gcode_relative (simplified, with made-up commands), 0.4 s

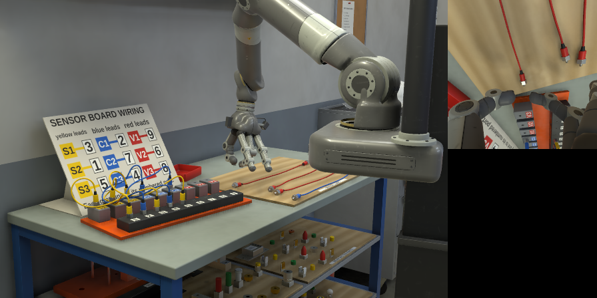R 513 -311 83, 7 15 -99, -82 57 3, 24, tips 0 -25 158, 30 125 157, 0 23 160, -30 124 158. Base. Camera -159 1385 506, 38 -90 -20, -92 -39 1

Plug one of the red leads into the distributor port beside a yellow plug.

G91 G1 X-1.8 Y-2.5 Z-3.0 A0.4 B-0.4 C-2.0 S24.6
